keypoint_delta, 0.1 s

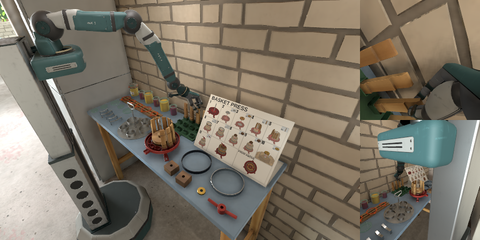R 71 590 1003, 30 90 -32, 72 0 69, 0, tips 15 36 125, 16 57 126, 6 44 74. Base. Camera 1535, -4 55 84, 100 7 0

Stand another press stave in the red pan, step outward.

R500499500500500500500500500t500502499i500498499m500500499
